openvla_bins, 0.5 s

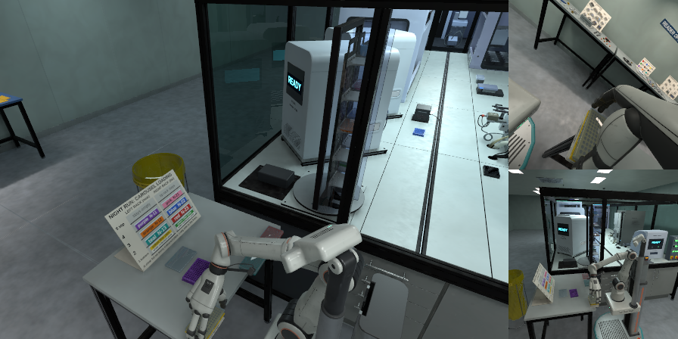R -155 543 1083, -4 84 54, -50 45 -74, 128, tips 22 -8 176, 34 142 178, 9 141 178, -14 60 83, -31 57 76. Base. Camera 1094, -1 -85 -53

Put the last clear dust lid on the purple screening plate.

128 128 128 128 128 128 254 128 124 128 128 131 128 128 132 128 128 127 131 127 127 129 128 128 128
